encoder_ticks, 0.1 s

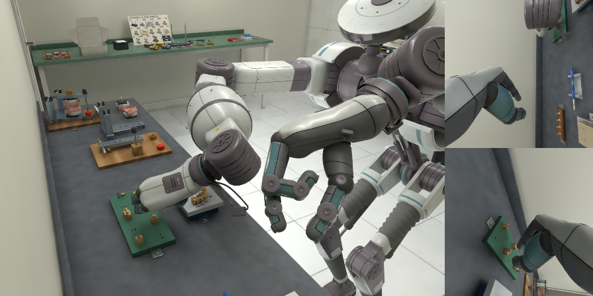R joints 132 6 -96 79 41 -109 52, 876 30 63, 4 -71 -70, 100 -4 9, 10, tips 21 37 153, 23 79 155, 9 55 93. L joints 145 72 -85 110 67 -61 -14, 806 422 264, 54 46 -70, -71 70 -8, 10, tips 21 -36 153, 23 -80 155, 9 -55 93. Torso joints 269. Base. Camera 1046 670 527, -43 -79 -44, -88 48 0
3549,2122,950,2944,2512,812,2643,10,21,37,153,23,79,155,9,55,93,3696,2864,1077,3296,2808,1356,1885,10,21,-36,153,23,-80,155,9,-55,93,269,0,0,2048

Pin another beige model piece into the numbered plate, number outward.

3534,2118,945,2944,2499,815,2653,3,22,43,152,24,74,154,9,55,89,3697,2864,1077,3297,2808,1356,1885,10,22,-37,154,23,-79,155,9,-55,93,269,0,0,2048
